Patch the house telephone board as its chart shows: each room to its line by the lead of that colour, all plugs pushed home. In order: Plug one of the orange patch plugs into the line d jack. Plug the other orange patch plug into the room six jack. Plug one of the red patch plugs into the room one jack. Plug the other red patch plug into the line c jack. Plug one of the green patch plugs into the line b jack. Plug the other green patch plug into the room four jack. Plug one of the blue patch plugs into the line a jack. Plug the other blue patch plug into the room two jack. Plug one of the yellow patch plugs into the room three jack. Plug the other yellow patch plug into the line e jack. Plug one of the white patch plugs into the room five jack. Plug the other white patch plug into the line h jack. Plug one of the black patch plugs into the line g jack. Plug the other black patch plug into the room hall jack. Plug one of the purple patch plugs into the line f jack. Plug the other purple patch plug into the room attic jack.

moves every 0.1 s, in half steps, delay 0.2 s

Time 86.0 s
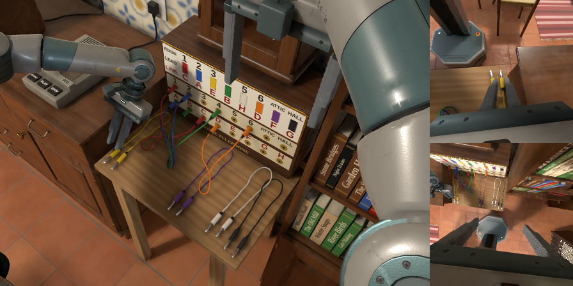C552 R520599346500600500580500440128e534565268 L429722416463588471420486558020e375637412

hold
L498514499500504500500
L494532500500506500500
L492542499
L494542500
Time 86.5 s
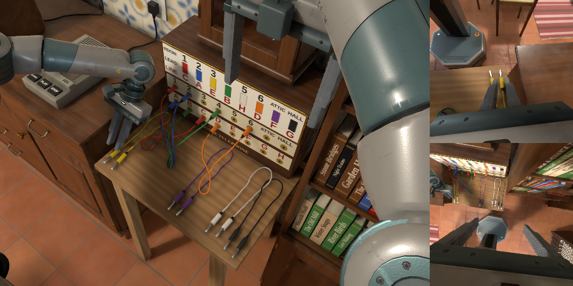C552 R520599345500600500580500440128e534565268 L428723417463588471421486559020e375639412

L496532501
L498524499
hold
hold
